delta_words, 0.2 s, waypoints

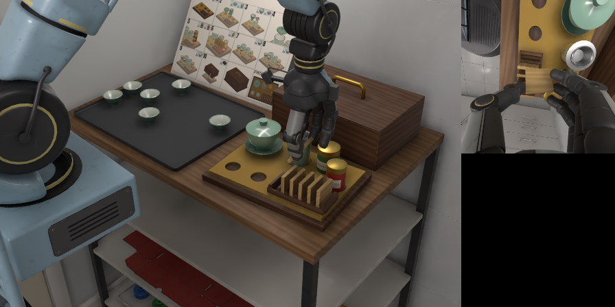R 139 688 1062, 0 100 0, 53 0 85, 52, tips 0 -36 176, 30 31 177, 0 39 178, -30 31 177. Base. Camera 838, -2 56 83, 100 3 0

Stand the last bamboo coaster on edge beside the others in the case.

R left 10 down 1 tipnear 2 cw 1 tipright 6 close 14t500506499i500499500m500491499 B501500500
